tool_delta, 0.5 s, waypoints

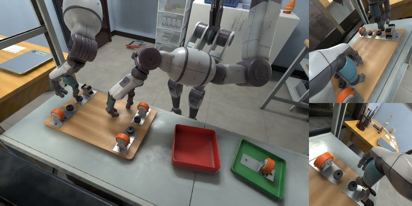R -359 495 554, 1 100 0, -98 1 17, 35, tips 20 31 152, 33 87 154, 9 85 153. L -108 506 487, -1 100 0, 79 1 62, 40, tips 21 -30 152, 33 -89 154, 9 -92 154. Base. Camera 1253, 5 69 72, 100 -7 0

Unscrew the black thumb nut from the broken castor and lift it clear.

R490464503500500500504t502498501i500501501m500502501 L499502511500499500507t500505501i500497501m500500500 B500500500
